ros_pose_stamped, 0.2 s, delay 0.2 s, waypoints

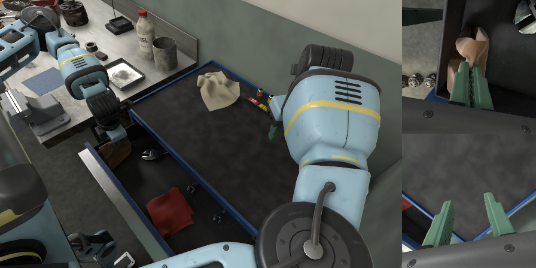R 583 -262 323, 5 9 -99, 84 -55 -1, 40. L 314 182 106, 0 21 -98, -2 -98 -21, 4. Base. Camera 188 -381 761, 44 45 -78, 73 -69 1
right_pose: {position: {x: 0.5832, y: -0.2618, z: 0.3225}, orientation: {x: -0.878, y: -0.475, z: -0.043, w: 0.027}}
right_gripper: {position: 0.0401}
left_pose: {position: {x: 0.3135, y: 0.1820, z: 0.1059}, orientation: {x: -0.995, y: 0.010, z: -0.001, w: 0.104}}
left_gripper: {position: 0.0035}
base: {forward: 0.0000, left: 0.0000, turn_left: 0.000}

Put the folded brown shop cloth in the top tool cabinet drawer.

right_pose: {position: {x: 0.5831, y: -0.2606, z: 0.3220}, orientation: {x: -0.878, y: -0.475, z: -0.043, w: 0.027}}
left_pose: {position: {x: 0.3133, y: 0.1458, z: 0.0783}, orientation: {x: -0.995, y: 0.010, z: -0.001, w: 0.103}}
left_gripper: {position: 0.0008}
base: {forward: -0.0001, left: 0.0000, turn_left: 0.000}
